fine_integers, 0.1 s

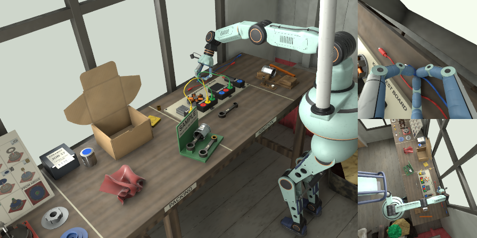R 691 101 5, 1 57 -82, 0 -82 -57, 8, tips 0 -16 132, 7 3 133, -12 5 131. Base. Camera -496 1326 947, 62 -53 -58, -70 -70 -11
69104,10116,510,-25388,71,-139,831,0,-1629,13215,667,281,13303,-1189,510,13082,0,0,0

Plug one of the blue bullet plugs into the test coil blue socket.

69037,10244,414,-25331,95,-170,0,0,-1129,13015,167,81,12803,-689,410,12882,-4,22,0
